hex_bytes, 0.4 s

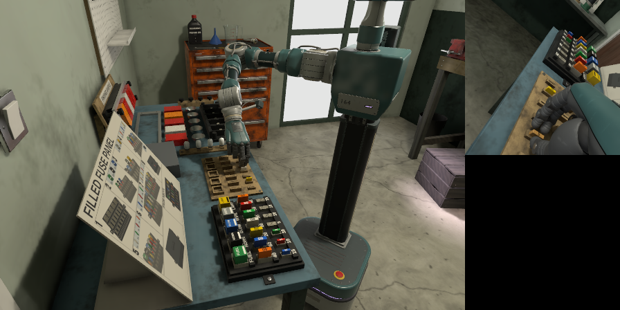R 32 522 848, 1 100 -7, 22 -8 -97, 9, tips 15 34 124, 23 59 126, 7 58 125, -10 40 66, -22 39 60. Camera 556, 0 51 86, 100 0 0

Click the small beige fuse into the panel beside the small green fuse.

800801800800800800FFF8028238018017C18028007BD802800800800800800800
